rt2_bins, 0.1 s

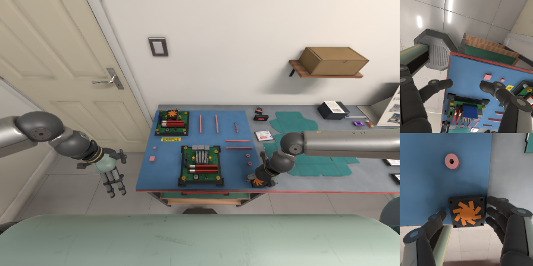R 321 -285 25, 1 0 -100, 4 -100 0, 77, tips 0 -49 145, 23 46 146, 0 46 147, -23 46 147. L 336 329 134, 4 -17 -98, 99 17 1, 46, tips 0 33 129, 23 -103 129, 0 -31 131, -23 -102 129. Base. Head 0 54. Camera 126 0 694, 58 0 -81, 0 -100 0

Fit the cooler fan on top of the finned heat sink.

0 128 128 128 128 128 128 137 128 128 128 128 127 128 128 127 128 128 127 128 128 128 128 128 128 128 162 128 128 128 128 128 128 128 128 128 128 128 128 128 128 128 128 128
